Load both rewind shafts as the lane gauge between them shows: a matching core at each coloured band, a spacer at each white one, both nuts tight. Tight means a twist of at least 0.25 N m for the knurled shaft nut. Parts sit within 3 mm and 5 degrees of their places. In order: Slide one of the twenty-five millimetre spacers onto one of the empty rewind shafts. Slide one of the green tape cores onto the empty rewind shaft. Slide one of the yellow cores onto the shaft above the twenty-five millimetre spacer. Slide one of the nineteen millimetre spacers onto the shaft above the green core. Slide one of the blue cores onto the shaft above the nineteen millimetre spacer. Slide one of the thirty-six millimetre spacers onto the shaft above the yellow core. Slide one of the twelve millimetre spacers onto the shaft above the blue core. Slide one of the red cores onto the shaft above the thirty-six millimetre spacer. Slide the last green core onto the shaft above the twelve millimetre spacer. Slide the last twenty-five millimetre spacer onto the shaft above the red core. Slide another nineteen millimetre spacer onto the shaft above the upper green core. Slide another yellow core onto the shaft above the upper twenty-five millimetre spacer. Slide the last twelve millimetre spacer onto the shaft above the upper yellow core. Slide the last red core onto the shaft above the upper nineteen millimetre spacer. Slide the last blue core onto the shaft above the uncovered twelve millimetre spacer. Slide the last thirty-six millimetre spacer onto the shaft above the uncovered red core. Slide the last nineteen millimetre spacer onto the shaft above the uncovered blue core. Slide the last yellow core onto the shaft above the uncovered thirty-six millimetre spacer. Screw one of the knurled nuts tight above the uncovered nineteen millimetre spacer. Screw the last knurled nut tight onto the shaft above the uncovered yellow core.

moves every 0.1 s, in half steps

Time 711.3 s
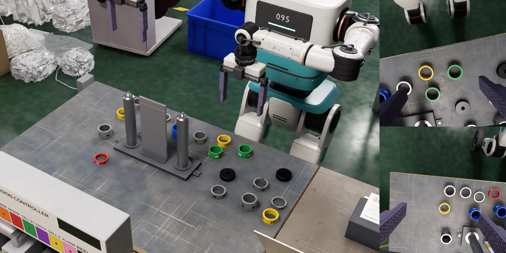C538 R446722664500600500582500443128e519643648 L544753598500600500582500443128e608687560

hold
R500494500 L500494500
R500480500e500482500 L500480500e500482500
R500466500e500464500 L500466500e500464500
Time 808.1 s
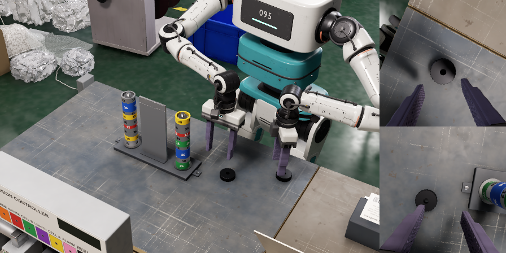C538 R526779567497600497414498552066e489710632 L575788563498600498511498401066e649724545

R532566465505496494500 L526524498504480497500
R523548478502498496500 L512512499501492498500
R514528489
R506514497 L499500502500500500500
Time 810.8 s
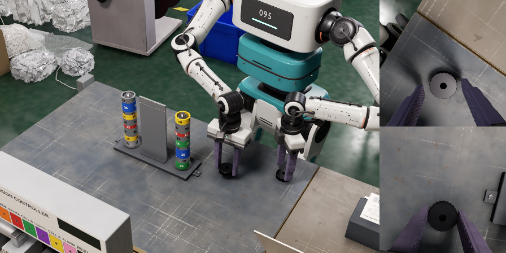C538 R531791562500600500414500550051e496715629 L579792563500600500520500402066e652724546

R464416535
R454420546500498500500
R445430553e435466543
R440440559503498499500e435466552
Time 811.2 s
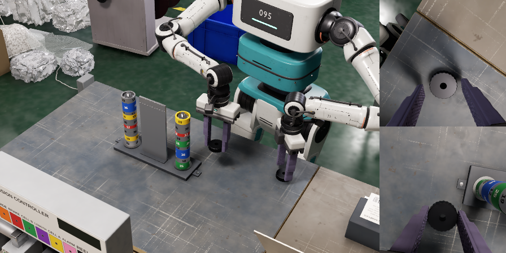C538 R523773571500600499413501550051e482707637 L579792563500600500520500402066e652724546

R436446566503496499500e438472558
R434450567e444482564
R432452566502496501500e450480566
R433450564
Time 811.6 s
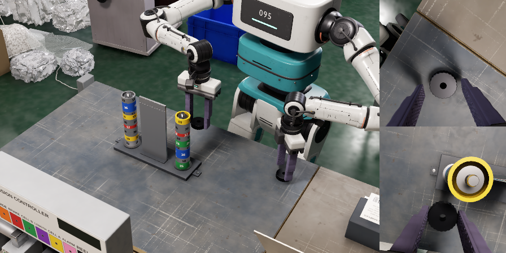C538 R506759587500600499412500547051e469702652 L579791562500600500520500402066e652724546

R433446560503496499500
R434440554e464458565 L500500500
R429436542502496501500e470446561
R422438529e480452548 Le498498499
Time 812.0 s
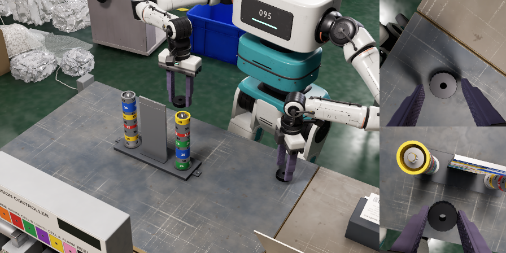C538 R491746598500600500411500545051e461694666 L579791563500600500520500402066e652723546

R414448514500498500500
R405460505e492468528
R400468498500498500500e495460522
R400480493
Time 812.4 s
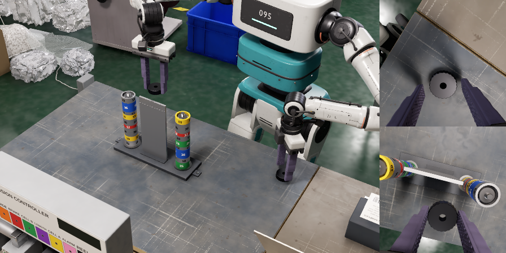C538 R470737600501600500410501543051e459686673 L579791562500600500520500402066e652724546

R404490493
R417500495
R443506497
R469508500
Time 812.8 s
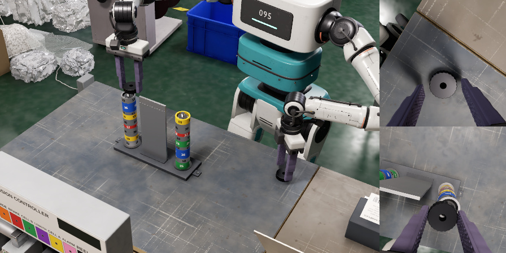C538 R453737599501600500410501543051e459685672 L579792562500600500520500402066e652723546

R487506500
hold
hold
hold
hold
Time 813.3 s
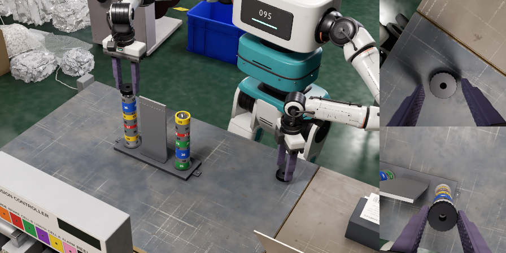C538 R451738599500600500410500543051e459685672 L579792562500600500520500402066e652723546

R500502500
R500506500
R500508500
R500508500500506500500
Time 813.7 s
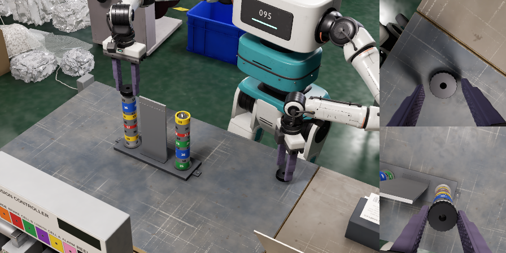C538 R451739599500600500410500543051e459686673 L579792562500600500520500402066e652723546

R500504500500544500500
R500502500500584500500e500498504
R502502501500602500500
R502502501500604500500
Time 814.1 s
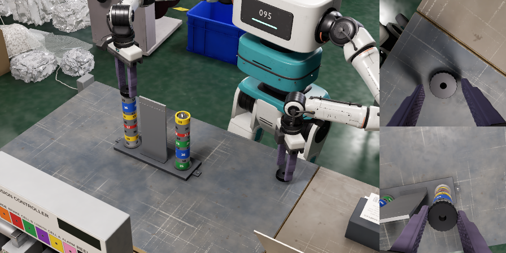C538 R451739599500600500445500583051e459686673 L579791563500600500520500402066e652723546

R502502501500604500500
R503502499500604500500e500500500
R503502499500604500500
R503502499500604500500
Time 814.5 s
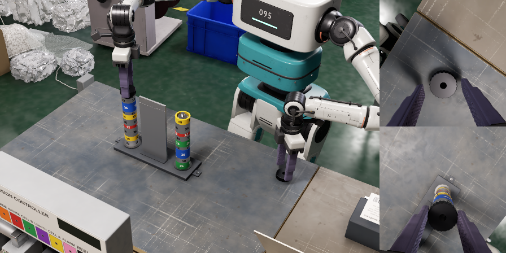C538 R451739599500600500521500598051e459686673 L579791563500600500520500402066e652723546

R501502498500604500500e501498503
R502502496498604499500
R502502496498604499500
R502502496498604499500
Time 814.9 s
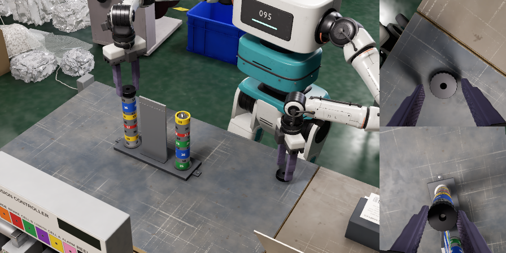C538 R451739600499600500579500561051e459686673 L579791563500600500520500402066e652724546

R502502496498604499500e499498502
R500502496498604499500
R500502496498604499500
R500502496498604499500
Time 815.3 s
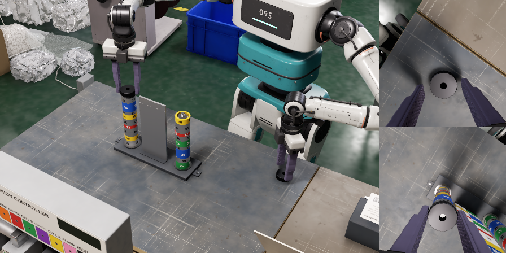C538 R451739600500600500597500475051e459686673 L579791563500600500520500402066e652723546

R500502496498604499500e500498500
R497502496498604499500
R497502496498604499500
R497502496498604499500
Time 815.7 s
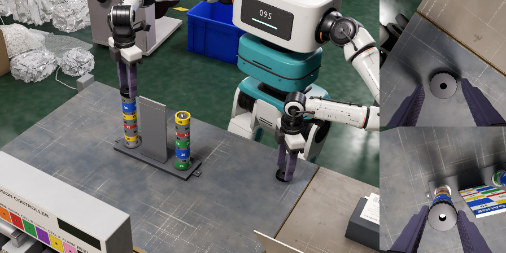C538 R451739600500600500558500419051e459687673 L579792563500600500520500402066e652724546

R497502496498606499500e500500504
R497502496498606499500
R496502498500604500500
R496502498499604502500
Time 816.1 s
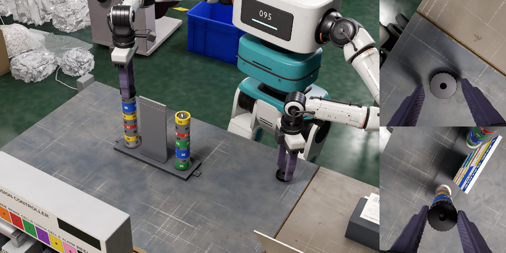C538 R451739599500600500482500402051e459687672 L579791563500600500520500402066e652724546

R496502498499604502500e499498502
R498502499500604500500
R497502501500606500500
R497502501500598500500e500500504
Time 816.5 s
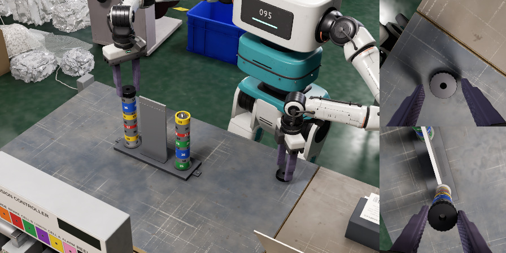C538 R451739599500600500411500454051e459687672 L579792563500600500520500402066e652723546

R497502501500560500500
hold
hold
hold
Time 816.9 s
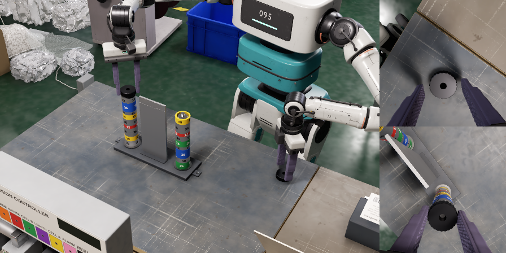C538 R451739599500600500402500478051e459687672 L579791562500600500520500402066e652724546

R499504502500506500510 L500518500
R499504502500502500500 L501532498500500500495
R499504502500460500500 L501524498
R499504502500416500500 L500510500
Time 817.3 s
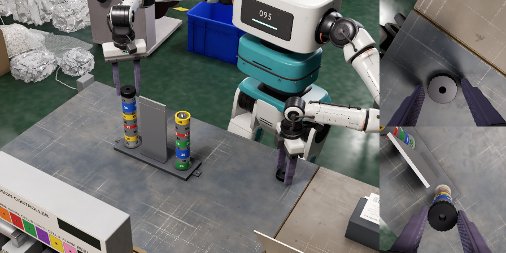C538 R451740599500600500405500468052e459687672 L579796562500600500520500402062e653725547

R499504502500396500500 L500502500500500500495
R501500498499392502500e500494504
R501498498499394502500 L500500500500500500495
R500498500500394500500
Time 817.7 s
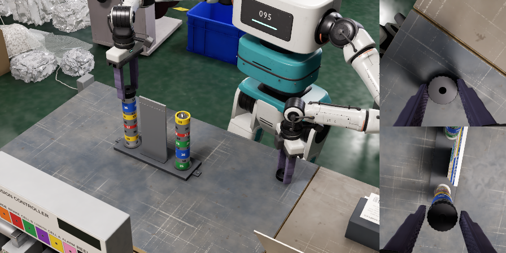C538 R451740599499600500457499410061e459687673 L579796562500600500520500402052e653725547

R500500500500394500500 L500500500500500500495
R500500500500394500500e500498500
R500500500500394500500 L500500500500500500495
R500500500500394500500
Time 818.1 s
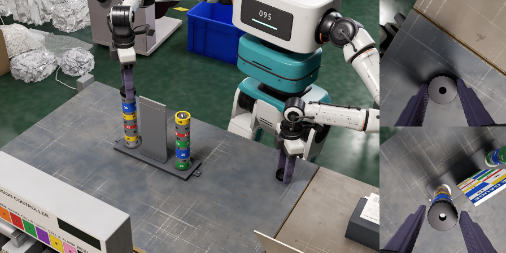C538 R451740599500600500527500404061e459687673 L579796562500600500520500402050e653725547

R500500500502394501500e501496498
R501500498500394500500
R501498498500394500500 L500498500
R499500502499394502500 L500494500
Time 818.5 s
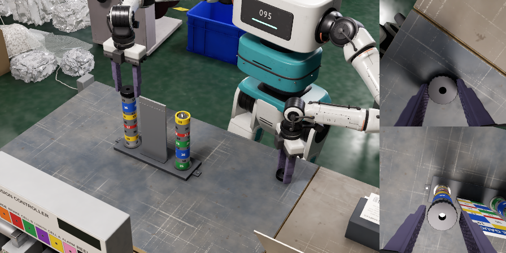C538 R451740599500600500589500454061e459687673 L579796562500600500520500402050e652725547

R500500500499394502500e499496502 L492484503
R500500500500394500500 L478474507500498500500
R500500500500392500500 L458460512500490500500
R500502500500394500500 L444446516500480500500
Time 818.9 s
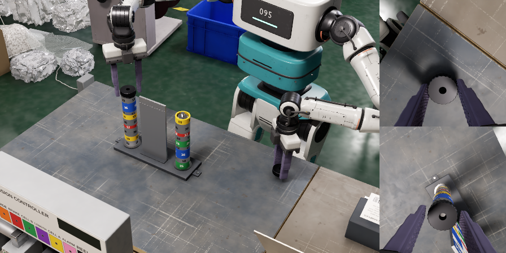C538 R451740599500600500590500544061e459687673 L574791564500600500524500403050e647726546

R500500500500394500500e502494501 L432434519500466500500
R500498500499394502500 L426430520500454500500e399508477
R497498501499394502500 L425430518500444500500e398476467
R499500502500394500500 L425432515502438501500e403456470
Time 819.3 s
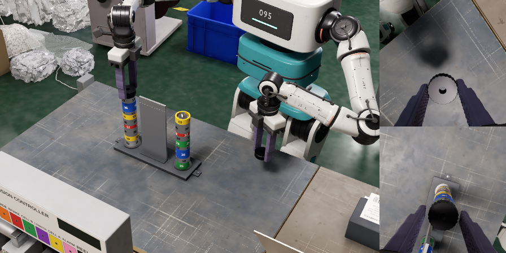C538 R451740599500600500540500592061e459686673 L560778567500600499549499413050e626728541

R500500500500394500500 L423432514502428501500e408442473
R500500500500394500500 L425432510500420500500e414428475
R500500500500394500500 L425432506500416500500e420412481
R500500500500394500495 L424434503501412503500e430404488
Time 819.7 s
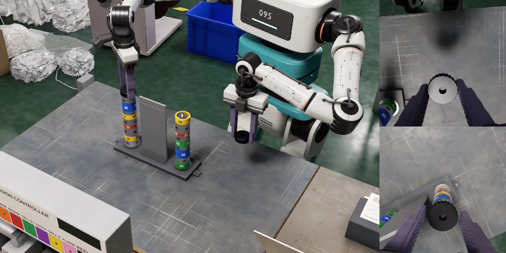C538 R451740599500600500451500587061e459686673 L541761570501600500592499461050e605712536

R500500500499394502500 L423434501501410503500e437406496
R500500500500400500500 L422434498499410502500e438412506
R500498500500432500500 L418434498499416502500e431430520
R500498500500474500495 L417436500499422502500e434450527
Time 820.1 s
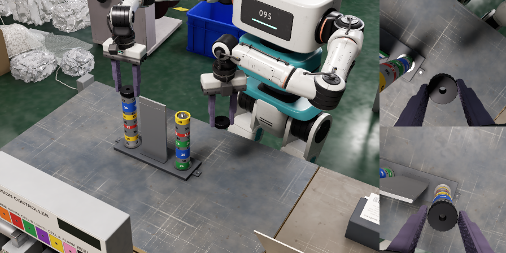C538 R451740599500600500406500535056e459686673 L524747570501600500596499528050e590693538

R500500500500534500500 L415444503499430502500
R500502500500584500495 L412454504499438502500
R500502500500602500500e500500500 L413472507499450502500
R502502501498606499495 L422490507499462502500
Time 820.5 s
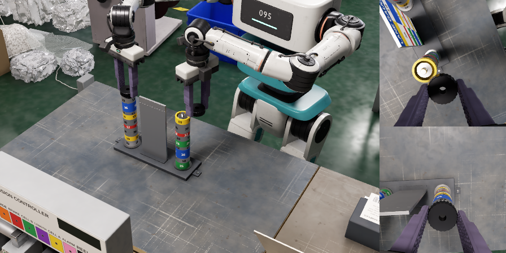C538 R451740599500600500434500575050e459686672 L504737571501600500572499569050e573686548

R502502501498606499500 L444502504498474504500
R503502499501598498500e501498498 L468506501498484504500
R503500499501560498500 L487504500
R503500499500520500500
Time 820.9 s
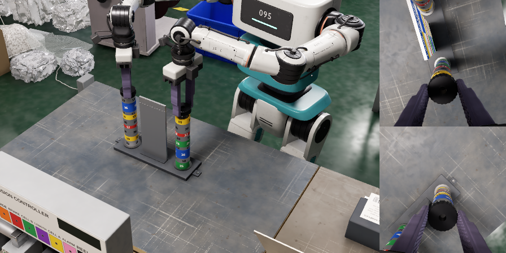C538 R451740599500600500495500600050e459686673 L496738572500600500562500578050e567685553

hold
L501498498
R503500499500506500504
R503500499500544500500
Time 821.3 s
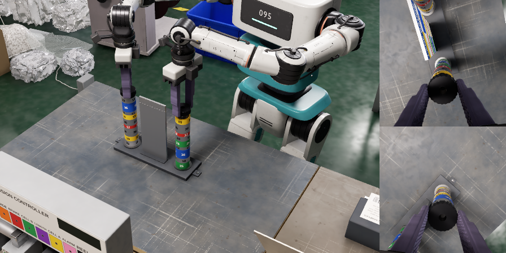C538 R451740599499600500499500600050e459686673 L496738572500600500562501578050e567685553

R503500499498584499500
R503500499498602499500 L500502500
R501500498498606499500e500496500 L501506498
R502500496498606499500 L501508498
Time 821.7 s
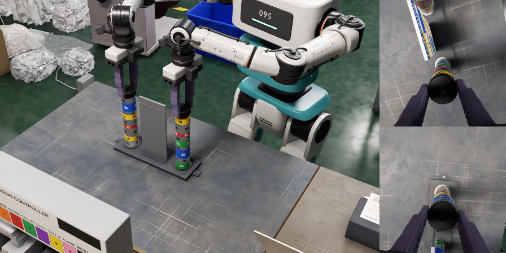C538 R451740600499600500565500576050e459686673 L496738572500600500562501578050e567686553

R502500496498606499500 L501506498500506500500
R502500496498604499500 L500504500500544500500
R502502496498604499500e500498500 L500502500500586500500e501496498
R500502496498606499500 L501500498500602500500
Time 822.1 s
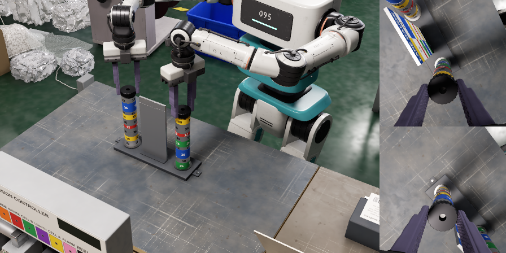C538 R451740600500600500600500505050e459686673 L496739572500600500585500553050e567686553

R500502496498606499500 L501500498500604500500
R499500497498606499500 L501500498500604500500
R499500497500606500500e499498497 L501500498498606499500e499496502
R499500497500606500500 L501500498498606499500
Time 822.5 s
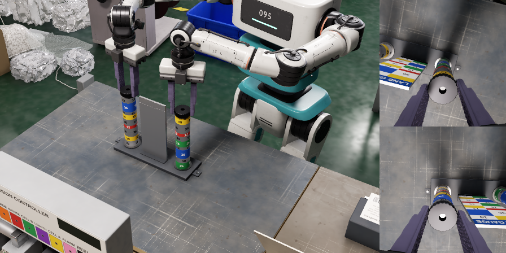C538 R451740600500600501572500431050e459687673 L496739572500600500597500475050e567686553

R499500497497606501500 L503500499500606500500
R499500497499606502500e499498502 L503500499500604500500e500496500
R499500497500606500500 L503500499500604500500
R498500499500606500500 L503500499500606500500
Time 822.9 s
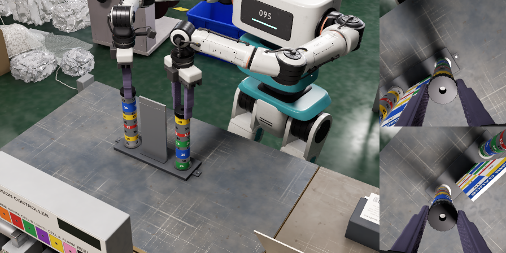C538 R451740599500600500499500400050e459687673 L496739572499600500549500413050e568686553

R498500499500606500500 L503500499498606499500e500496500
R498500499500606500500 L503500499498606499500
R498500499500606500500 L503500499498604499500
R498500499500606500500e500496504 L504500497498604499500
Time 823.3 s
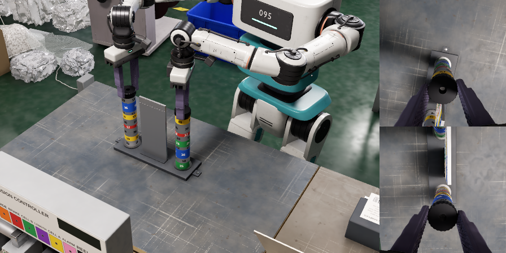C538 R451740599500600500427500432050e459687672 L496740572499600500471500404050e568686553

R498500499500600500511 L502500496498606499500
R500500500500568500500 L501500498498606499500
R500500500500524500500 L501500498498604499504e499494502
R500500500500466500500 L501500498498604499500
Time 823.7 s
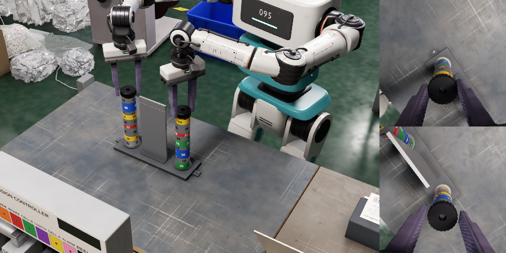C538 R451740599500600500403500476061e459687672 L496740572500600500410500455050e567685553

R500500500500418500500 L501500498499606502500
R500500500500398500500e500494500 L501500498499606502500
R500500500500394500500 L501500498500606500500
R500498500499394502500 L501500498500606500500e503496499
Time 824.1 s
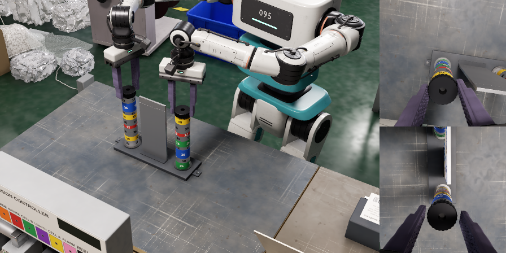C538 R451740599500600500443500418061e459687673 L496740572500600500406500535049e567686553

R500500500500394500500 L501500498499604502500
R500500500500394500500e500496500 L503500499499604502500
R503500499500394500500 L503500499499606502500
R502500501500394500500 L503500499500606500500
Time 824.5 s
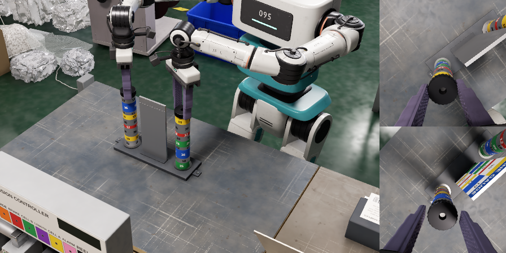C538 R451740599500600500510500401061e459687673 L496740572500600500451500587049e568685553

R500500500500402500500 L503500499500598500500e504496497
R500500500500440500500 L503500499500560500500
hold
hold
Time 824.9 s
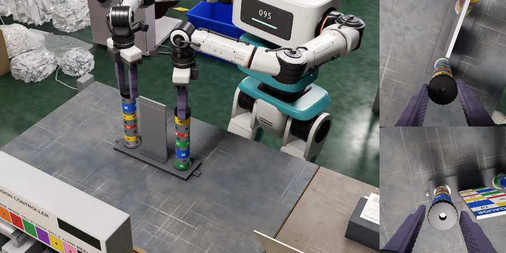C538 R451740599501600500563499422061e459687673 L496740572500600500506500600049e568685553

R501500498499500502500 L503500499500500500500
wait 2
L503496499
L503492499
L503490499
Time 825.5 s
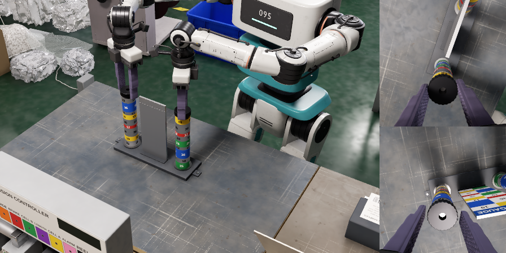C538 R451740599500600499563500422061e459687673 L496740572499600500507500600049e568685553

hold
hold
L503494499
L503498499
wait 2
R500500500502454501500 L503500499500504500512
R500500500502410501500 L503500499500500500500
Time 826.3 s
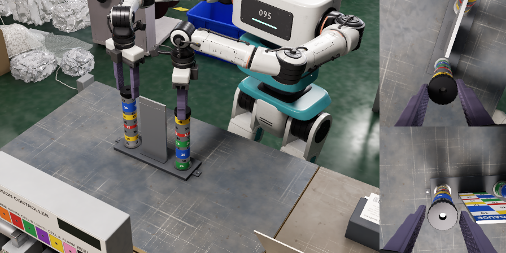C538 R451740599500600500580500440061e459687673 L496740572499600500508500600049e568685553

R500500500500396500500e500496500 L503500499500460500500
R500498500500394500500 L503500499500416500500
R500498500500394500500 L500500500500396500500e500498500
R500500500500396500500 L500500500501394498500
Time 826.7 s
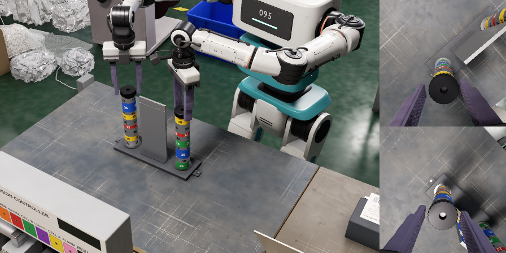C538 R451740599500600500599500516061e459686673 L496740571500600500448500585061e568685553

R500502500500396500500 L499500502500394500500
R500500500500394500500 L499502502500394500500e499500502
R500498500499394502500e500496504 L500500500500394500500
R500498500499394502500 L500498500500394500500
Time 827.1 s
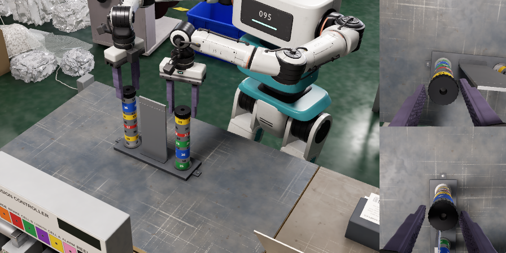C538 R451740599500600500564500577061e459686673 L496740572500600500405500531061e568685553

R500498500500394500500 L500498500500394500500
R500502500500394500500 L500500500500392500500e500496500
R500502500500396500500 L500500500502392501500
R500500500500396500500 L500500500500394500500
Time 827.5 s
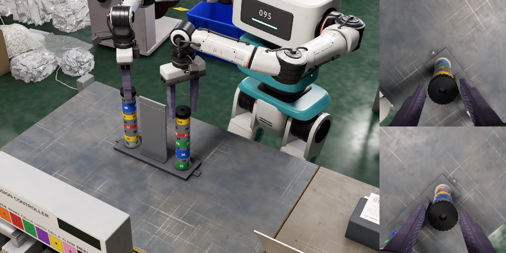C538 R451740599500600500489500599061e459686673 L496740572500600500413500451061e568685553

R500500500500394500500 L500502500500394500500
R500500500499394502495e499494502 L499500502500394500500
R500500500499394502500 L500500500500394500500
R500500500500400500500 L500500500500394500500e503496499
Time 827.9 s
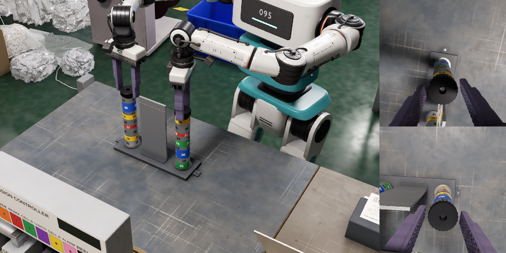C538 R451740599500600500414500552061e459686673 L496740572500600500487499401061e567686553

R500502500500434500500 L500500500502394501500
R500500500 L500500500502394501500
R500498500500534500495 L502500501500394500500
R500498500501582498500 L500500500500394500500e496498503
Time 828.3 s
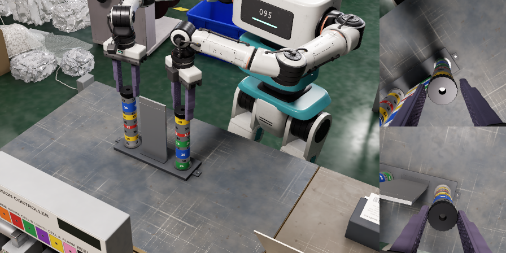C538 R451740599500600500411500545051e459686673 L496740572500600500555500416061e568686553

R500500500501602498495e501498498 L500500500502394501500
R500500500500606500500 L500498500502394501500
R502500501500606500495 L500498500500394500500
R501500498500606500500 L502502501501394498500
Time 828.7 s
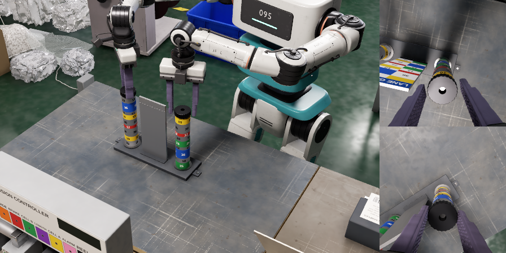C538 R451740599500600500470500595051e459686673 L496740572500600499599500483061e567686553

R503500499500606500500e500498500 L500500500502392501500
R501500498500606500500 L500500500500392500495
R501500498500604500500 L500500500500394500500e503498499
R501500498500604500500 L500500500500400500500
